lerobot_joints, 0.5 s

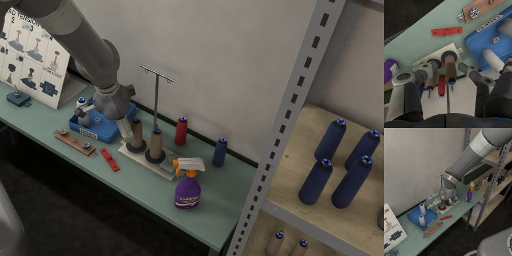R joints -13 23 12 124 -30 25 -43, 522 175 818, 23 2 -97, 17 98 6, 48, tips 0 -37 175, 30 124 157, 0 34 178, -30 125 157. Torso joints 666. Camera 129 -537 1642, 49 52 -70, 79 -60 10
{"j1.pos": -12.5, "j2.pos": 22.8, "j3.pos": 11.7, "j4.pos": 124.5, "j5.pos": -29.8, "j6.pos": 25.2, "j7.pos": -42.7, "grip.pos": 32, "thumb_x.pos": 0.0, "thumb_y.pos": -37.1, "thumb_z.pos": 175.3, "index_x.pos": 30.3, "index_y.pos": 124.4, "index_z.pos": 156.9, "middle_x.pos": 0.0, "middle_y.pos": 34.3, "middle_z.pos": 177.7, "ring_x.pos": -30.3, "ring_y.pos": 124.8, "ring_z.pos": 156.8, "t1.pos": 666.3}

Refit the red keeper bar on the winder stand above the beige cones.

{"j1.pos": -25.7, "j2.pos": 22.0, "j3.pos": 2.4, "j4.pos": 125.5, "j5.pos": -33.5, "j6.pos": 29.4, "j7.pos": -19.8, "grip.pos": 32, "thumb_x.pos": 0.0, "thumb_y.pos": -37.3, "thumb_z.pos": 175.2, "index_x.pos": 30.3, "index_y.pos": 124.0, "index_z.pos": 157.4, "middle_x.pos": 0.0, "middle_y.pos": 34.4, "middle_z.pos": 177.6, "ring_x.pos": -30.3, "ring_y.pos": 124.8, "ring_z.pos": 156.9, "t1.pos": 666.3}
